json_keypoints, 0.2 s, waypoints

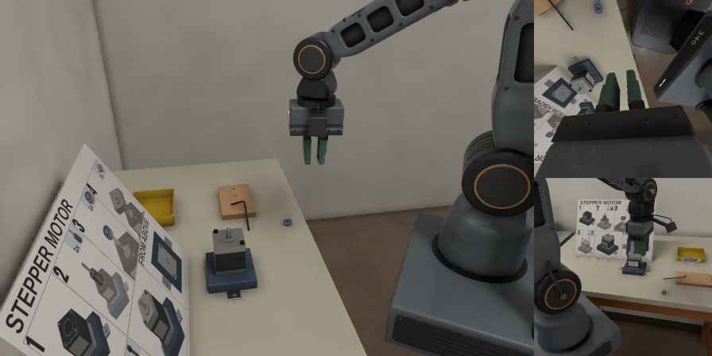R 376 6 207, -1 0 -100, -91 -41 1, 15. Base. Camera 138 733 560, 37 -80 -47, -91 -42 -1
{"arm": {"points": [376.9, 6.6, 327.3, 391.8, 13.6, 207.2, 360.2, -0.8, 207.5]}, "base": [0.0, 0.0, 0.000]}

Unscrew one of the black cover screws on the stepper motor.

{"arm": {"points": [395.4, 50.4, 318.3, 412.2, 55.3, 198.3, 378.8, 45.7, 198.2]}, "base": [0.1, 0.0, 0.000]}
